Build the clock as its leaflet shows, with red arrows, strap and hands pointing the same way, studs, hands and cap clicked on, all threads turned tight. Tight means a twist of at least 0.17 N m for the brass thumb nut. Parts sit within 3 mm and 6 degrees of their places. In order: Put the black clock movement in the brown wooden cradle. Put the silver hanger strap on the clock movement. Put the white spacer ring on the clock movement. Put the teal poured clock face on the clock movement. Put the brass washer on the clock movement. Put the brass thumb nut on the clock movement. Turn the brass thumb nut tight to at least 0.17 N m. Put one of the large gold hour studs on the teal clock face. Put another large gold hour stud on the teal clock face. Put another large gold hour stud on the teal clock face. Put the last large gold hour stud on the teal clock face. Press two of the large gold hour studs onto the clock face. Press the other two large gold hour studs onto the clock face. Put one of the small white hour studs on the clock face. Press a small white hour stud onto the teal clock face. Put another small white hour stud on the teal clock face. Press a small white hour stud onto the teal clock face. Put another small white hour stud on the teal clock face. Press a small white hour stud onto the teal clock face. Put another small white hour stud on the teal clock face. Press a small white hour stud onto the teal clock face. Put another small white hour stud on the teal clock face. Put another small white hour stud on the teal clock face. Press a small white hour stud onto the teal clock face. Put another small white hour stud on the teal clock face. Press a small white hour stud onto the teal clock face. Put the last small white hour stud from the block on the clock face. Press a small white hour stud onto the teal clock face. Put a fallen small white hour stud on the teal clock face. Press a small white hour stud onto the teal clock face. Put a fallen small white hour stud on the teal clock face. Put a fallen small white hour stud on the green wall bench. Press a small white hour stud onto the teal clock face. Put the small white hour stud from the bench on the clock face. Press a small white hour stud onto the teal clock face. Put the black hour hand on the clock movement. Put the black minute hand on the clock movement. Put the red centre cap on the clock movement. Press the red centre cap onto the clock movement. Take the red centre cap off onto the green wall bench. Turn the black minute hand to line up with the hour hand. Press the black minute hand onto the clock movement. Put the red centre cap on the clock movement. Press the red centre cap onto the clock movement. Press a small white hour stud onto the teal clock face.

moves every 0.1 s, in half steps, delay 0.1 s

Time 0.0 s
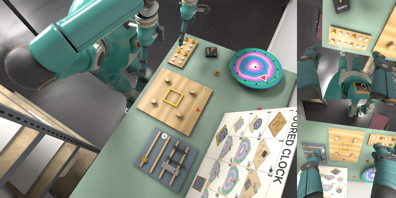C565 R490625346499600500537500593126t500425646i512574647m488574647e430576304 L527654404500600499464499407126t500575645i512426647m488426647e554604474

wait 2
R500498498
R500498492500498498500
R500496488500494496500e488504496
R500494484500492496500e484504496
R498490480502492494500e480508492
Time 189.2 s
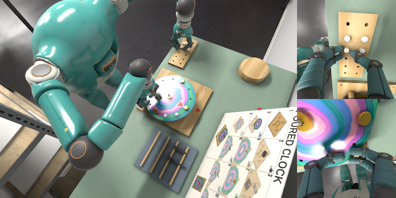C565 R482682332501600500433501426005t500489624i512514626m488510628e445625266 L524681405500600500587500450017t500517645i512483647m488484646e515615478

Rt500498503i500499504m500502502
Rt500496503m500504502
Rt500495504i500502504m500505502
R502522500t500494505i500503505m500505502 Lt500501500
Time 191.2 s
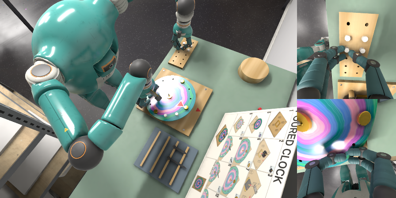C565 R482682332502600499433501426003t500491624i512511625m488511628e445626266 L524681405500600500587500450006t500513646i512488647m488493647e515615478

Lt500492497i500506498m500501498
R502516500 L504498500t500492498
R502482500 L504490498t500494498i500507498
R500456494 L500482494500504500500t500496499
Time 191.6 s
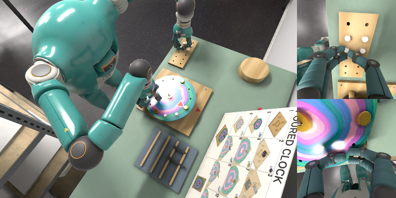C565 R482682332502600499433501426003t500491624i512511625m488511628e445625266 L524681405500600500587500450002t500511645i512488647m488495645e515615478

R490454478502496502500 L492474484500514500500t500498500i500507498m500499501
R475466456500490500500 L479472466500530500500i500506498m500498501
R463468433500486500500t500499500i500501500m500501500 L465480443500552500500
R455462415500482500500e405472451 L455488423500568500500e539500423
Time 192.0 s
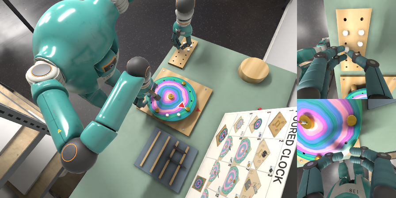C565 R480674327500600500436500424013t500484630i512514630m488514630e440621263 L522676401500600500580500441003t500511646i512489647m488494645e517614476

R451460407500480500500e393470456 L451490417500574500500e539498411
R451458409498480500500e391476462 L451488415500578500500
R455464417498482500500e404482475 L451490417500578500500
R463470431498486500500e418482485 L451490417500576500500
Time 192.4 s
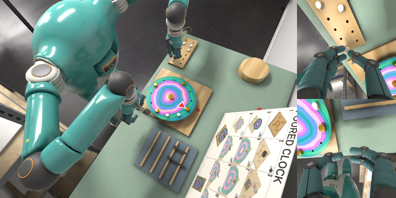C565 R470665308501600500447501415014t500484629i512515630m488515630e418616254 L512673384500600500538500407004t500511646i512488647m488493646e525614457

R473478450500490502500e444488493 L451490417500576500500
R486486470500494502500e466490497 L453490417498574502500
R494496486e488496500 L455494419498572502500
L459498431500564500500
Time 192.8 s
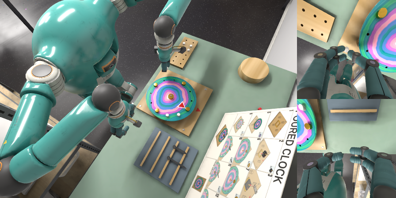C565 R464660297500600500454500411014t500484629i512515630m488515630e404613252 L501671366500600500482500402004t500511646i512488647m488493646e528615435

L471504450500546500500
L484508472500528500500
L494506490
L498502498498502500500
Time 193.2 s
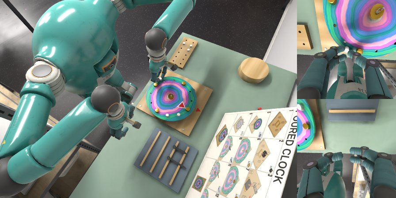C565 R463660296500600500454500411014t500484629i512515630m488515630e404613252 L495671354500600501448501414004t500511646i512488647m488493646e527617421

hold
hold
hold
L494506500
L490512500500502500500
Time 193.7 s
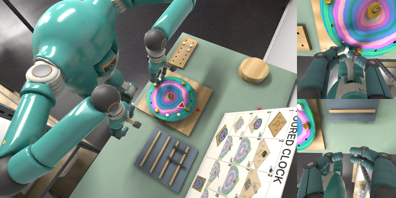C565 R463660296500600500454500411014t500484629i512515630m488515630e404613252 L494672354500600500447500415004t500511646i512488647m488493646e527617421

R500500500 L492516502
L496516502
L500512500
Lt500496498
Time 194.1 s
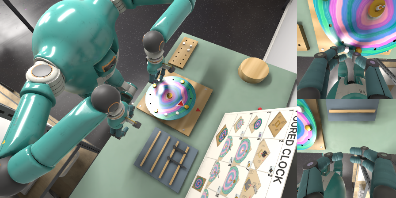C565 R463660296500600500454500411014t500484629i512515630m488515630e404613252 L493674354500600500447500415003t500511646i512489647m488493646e528618420

Lt500495498m500501500
hold
Lt500497499i500505499
L500504500t500499500i500502500
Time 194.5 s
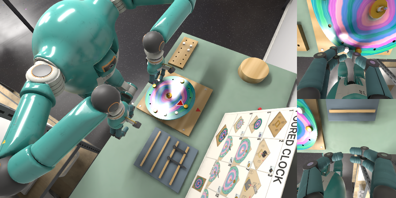C565 R463660296500600500454500411014t500484629i512515630m488515630e404613252 L493674354500600500447500415003t500511645i512488647m488494646e528618420

Lt500501500i500499500m500498500
Lt500503500i500498500m500497500
Lt500504500i500496500m500495500
Lt500505500i500495500m500495500
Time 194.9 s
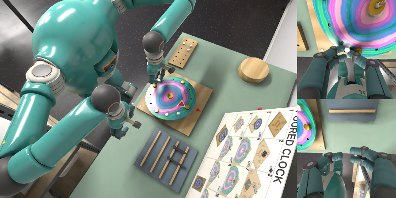C565 R463660296500600500454500411014t500484629i512515630m488515630e404613252 L493675354500600500447500415004t500511645i512488647m488493646e528618420

Lt500507500i500494500m500493500
Lt500507501i500494500m500494501
Lt500507501
Li500498500
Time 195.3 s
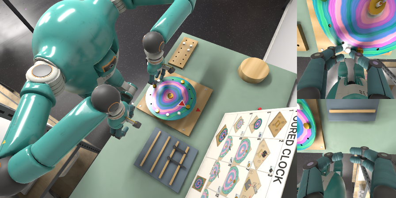C565 R463660296500600500454500411014t500484629i512515630m488515630e404613252 L493675354500600500447500415015t500516645i512483646m488486646e528618420

R502502504500498500500 Lt500504501i500502500
R514506522500494500500 L502492500m500499500
R529512546500488500500 L502482500502498500500
R547522573500482500500 L506474506502492500500t500502501
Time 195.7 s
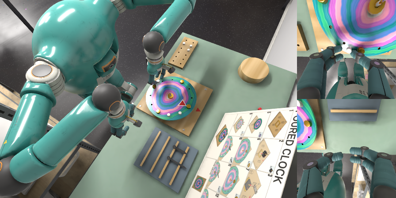C565 R464660298500600500456500410014t500484629i512515630m488515630e407613252 L493674354500600500447500415019t500519645i512482646m488484646e528618420

R559528595500478500500e620522532 L516474518500482500500t500499500
R566530607500476500500e627518546 L539486543498458500500t500497500
R566530607500474498500e621520558 L559502567500434500500
R566530607502474498500e611522566 L569514581500420500500
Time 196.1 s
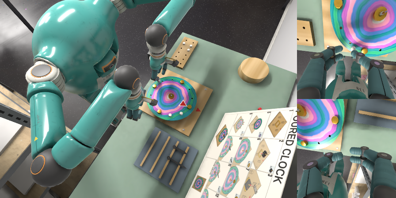C565 R476666317499600500470500405014t500484629i512515630m488515630e431617259 L497669359500600500461500408019t500520646i512483646m488484646e528615427

R564530605502476500500e601520573 L571516583500416500500
R561526599500478500500 L571512581500416500500
R553526587500480498500 L571514581502418500500
R537522563502484498500 L571516581502418500500
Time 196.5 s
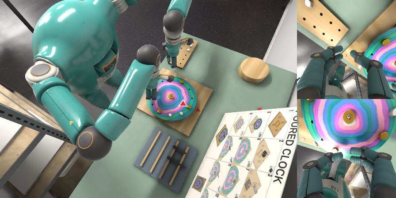C565 R490672340499600500488500401014t500484629i512515630m488515630e453622275 L512672376500600500522500402017t500518646i512483646m488484646e527615450

R523516538502490498500 L571516581500418498500e469492582
R512508516 L563512571500428498500
L553508559500440498500
R500500500500500500500 L537508541500458500500
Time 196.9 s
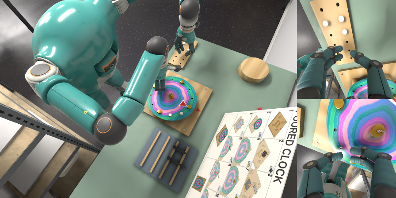C565 R496676349500600500496500400014t500484629i512515630m488515630e461624283 L527675393500600500573500431017t500518646i512483646m488484646e521614468

L522504524500474500500
L510502512502486500500
hold
hold
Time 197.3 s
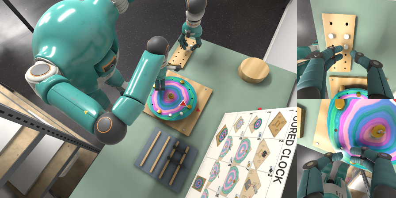C565 R496676349500600500496500400014t500484629i512515630m488515630e461624283 L533676400500600500587500450017t500518646i512483646m488484646e518614473

hold
hold
hold
hold
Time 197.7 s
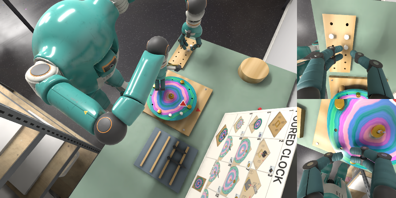C565 R496676349500600500496500400014t500484629i512515630m488515630e461624283 L533676400500600500587500450017t500518646i512483646m488484646e518615473

hold
hold
hold
hold
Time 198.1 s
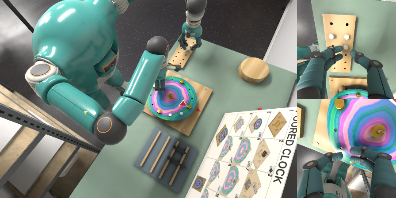C565 R496676349500600500496500400014t500484629i512515630m488515630e461624283 L533676400500600501587500450017t500518646i512483646m488484646e518615473

hold
hold
hold
hold
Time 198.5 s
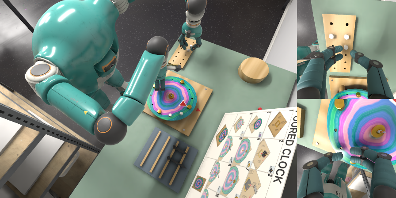C565 R496676349500600500496500400014t500484629i512515630m488515630e461624283 L533676400500600501587500450017t500518646i512483646m488484646e518615473

R506508492 L500512500
R512514488 L500524498
R510520490 L500526498
R506522496 L500522500498502500500
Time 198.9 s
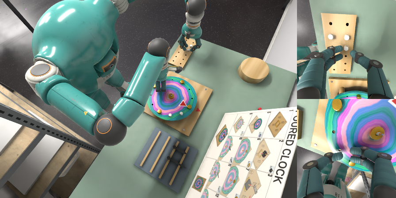C565 R497677348500600500496500400014t500484629i512515630m488515630e460625283 L533679400500600501587500450017t500518646i512483646m488484646e519615472

R502522500
R500524500m500501501
R500530500
R502532502m500502503 L502502500
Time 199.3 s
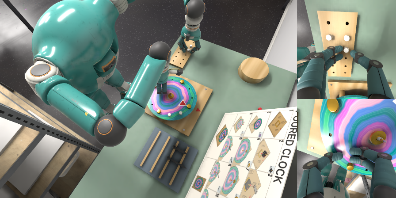C565 R498680347501600500496500400013t500484629i512514628m488514628e460627282 L533681400500600500586500449017t500518646i512483646m488484646e519616473

R502532502i500502504
Ri500502506m500503504
R502532500t500500502
Ri500503507
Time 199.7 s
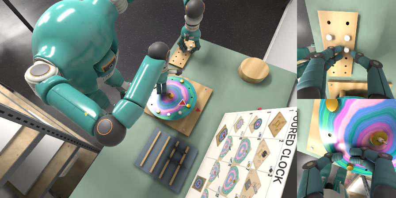C565 R498680347502600499496499400013t500484628i512514626m488514627e460627282 L533681400500600500586500449018t500518646i512483646m488484646e519616473

Rm500504505
Rt500499503i500504508
Rm500504506
Ri500504509
Ri500504508m500505507 Li500504500m500503500
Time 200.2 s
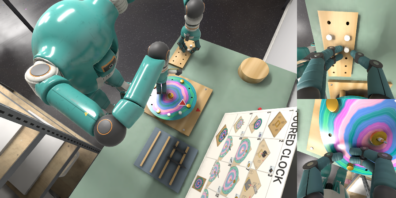C565 R498680347502600499496499400013t500484629i512514627m488514628e460627282 L532681400500600500586500449018t500518646i512483646m488484646e519616473

Rm500506507 Li500505500m500504500
Ri500506509m500507507 Lm500504500
Li500505500m500504500
Rt500498502i500507509m500508507 Li500505500m500504500
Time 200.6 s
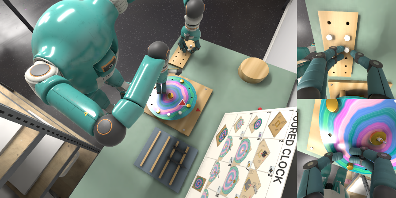C565 R498680347502600499496499400012t500484630i512513628m488513629e460626282 L532681400500600500586500449014t500518646i512487646m488487646e519616473

Rm500509507 Li500505500m500504500
Ri500508509 Li500499500m500504500
Ri500509510m500510507 Li500499500m500504501
Lm500504500
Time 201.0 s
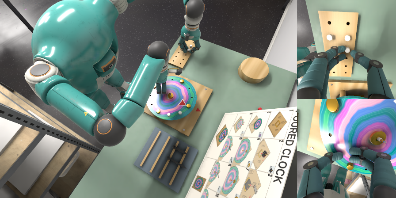C565 R498680347502600499496499400012t500484630i512514629m488513630e460626282 L532681400500600500586500449011t500518646i512489647m488492646e519616473

R502536500i500510510m500510507 Lt500496499i500504499m500501499
R504502498500500500500m500511507 Lt500494498i500506498m500501498
Ri500510510
Rt500500499i500509506 Lm500501500
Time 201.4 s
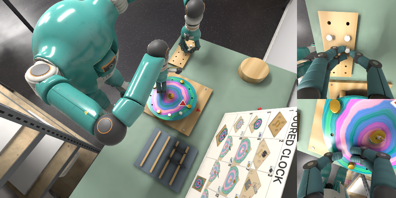C565 R498678348503600498496498400018t500482631i512517635m488518633e461626283 L533682400500600500586500449005t500515645i512491646m488494645e519617473

Rt500501498i500509506m500507503 Lm500501500
hold
R500506496i500509505m500506503 Lt500497499
R500490496i500509504m500503501
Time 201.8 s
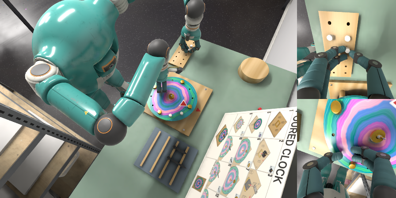C565 R498678348503600498496498400018t500483630i512517635m488520634e461625283 L533682400500600500586500449005t500515645i512491646m488495645e519616473

R498474490504508500500
R490466476510530498500i500504500m500496497 Li500505499
R477470460516552496500i500495496m500494496 Lt500497499
R471484448522568494500i500493495m500494496 Lm500501500
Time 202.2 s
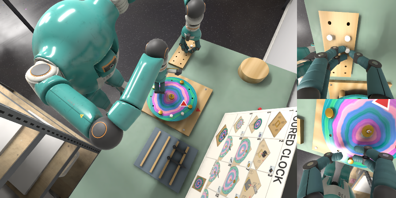C565 R497673344504600502481503402022t500483629i512525638m488521634e458623280 L533681400500600500586500449004t500514645i512491647m488495645e519616473

R467496440526578496500i500493495 Li500505498
R467500438528580500500i500495495 Lt500496499
R467500440530580504500
R467500440532580506500i500498498e393500440
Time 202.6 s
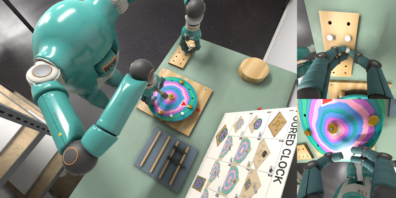C565 R490671332513598517431521431016t500483629i512517632m488516631e441625264 L533681400500600500586500449004t500514645i512491647m488496645e519616473

R467504440534578507500
R467510438536576511500
R465522439538576515500
R467532440538574517500
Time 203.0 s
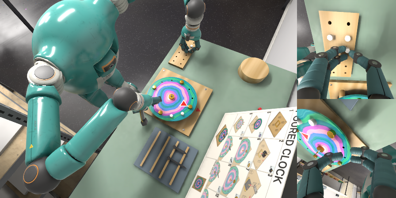C565 R483673319521592532404526487015t500483629i512516631m488516631e417626252 L533681400500600500586500449004t500514645i512491647m488496645e519616473

R467542440538570519500
R469548444538566519500
R473546450534556517500
R481536464526540514500
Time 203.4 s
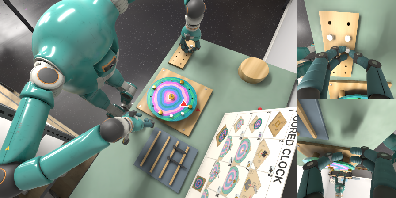C565 R476682307529585544410508543015t500483629i512516631m488516631e394625249 L533681400500600500586500449004t500514645i512491647m488496645e519616473

R490522480516522510500
R496510492506508504500
hold
hold
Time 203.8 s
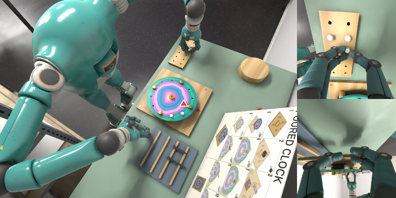C565 R474685303531582548417499556015t500483629i512516631m488516631e386623250 L533681400500600500586500449004t500514645i512491646m488496645e519616473

hold
hold
R510496490498516502500t500493500i500507500m500507500
R520492478498532502500t500492500i500508500m500508500
R528490470500542500500t500493500
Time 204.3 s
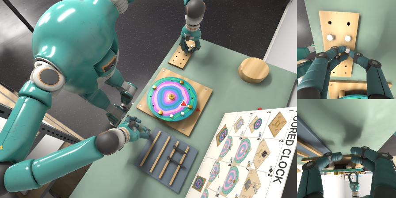C565 R475685302534583545422499562021t500480629i512519631m488519631e386623250 L533682400500600500586500449004t500514645i512491646m488496645e519616473

R530488468500546500500
R526490474500540500500
R518494482502528498500
R508498490502514498500
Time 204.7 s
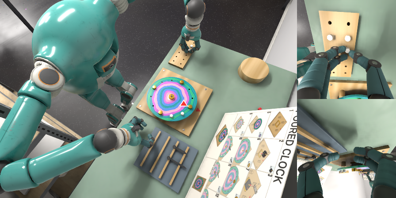C565 R481683296546582533444499583031t500475629i512524631m488524631e385621250 L533682400500600500586500449004t500514645i512491646m488496645e519616473

hold
hold
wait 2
R510490514486484500500
R520476530472466500500e554510495 Le500500498
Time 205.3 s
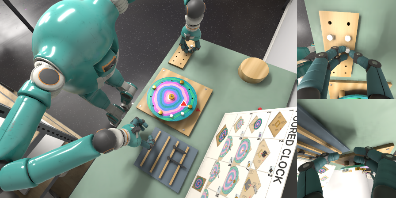C565 R482683295548582531447499585032t500475629i512524631m488524631e385621250 L533682400500600500586500449004t500514645i512491646m488496645e519616473

R533464544460446501500e590514497
R539458553452430503500e616512502
R543462559450422505500
R545466559452418505500
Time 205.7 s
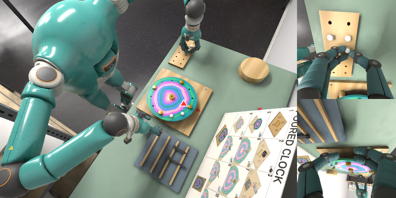C565 R488676303537590524419518556032t500475629i512524631m488524631e402624250 L533682400500600500586500449004t500514645i512491646m488496645e519616473

R543478561456416509500
R543486561460414513500
R543490561464414515500
R543494559468412516500e611480574
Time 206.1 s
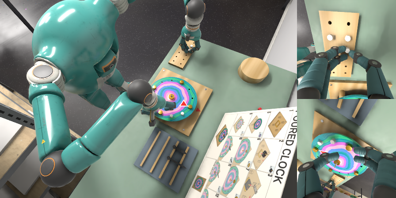C565 R497671316519598511403520491032t500475629i512524631m488524631e432624258 L533682400500600500586500449004t500514645i512491646m488496645e519616473

R541500557474416518500
R539506553478422520500
R529510542484440516500
R518510526492460510500
